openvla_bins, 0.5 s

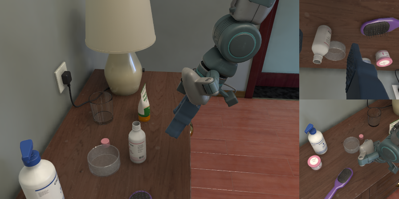R 57 72 629, -42 76 49, -26 42 -87, 68. Camera 1391, -2 -83 -56

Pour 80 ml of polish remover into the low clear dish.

123 156 173 151 80 164 193
